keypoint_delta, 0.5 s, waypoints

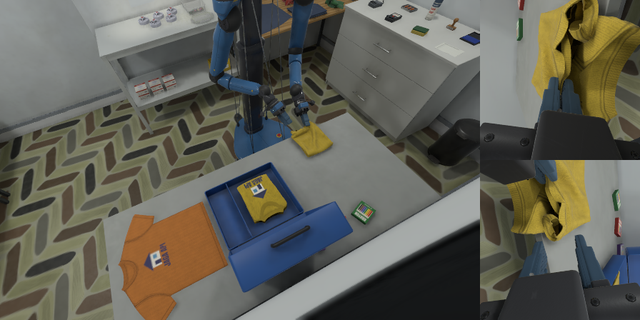R 205 962 886, 58 55 -60, 24 -82 -52, 40. L 322 997 894, 21 42 -88, -16 91 39, 6. Base. Camera 1823, -6 83 55, 100 8 0

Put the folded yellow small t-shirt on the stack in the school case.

L494500517498504502500496499 B500500500
